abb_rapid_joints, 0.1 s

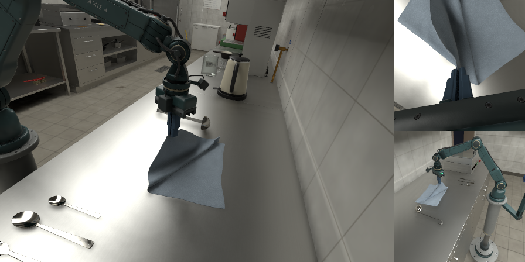R joints 31 32 84 0 64 130, 437 -265 123, -1 0 -100, 32 -95 0, 2. Camera 216 -717 433, 48 71 -51, 86 -49 12
MoveAbsJ [31.2,32.1,84.4,0.1,63.8,130.3], vmax, fine, tool0;
g_MoveTo 2.5;

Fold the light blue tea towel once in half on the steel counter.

MoveAbsJ [34.8,37.7,71.8,0.1,70.8,130.2], vmax, fine, tool0;
g_MoveTo 4.4;
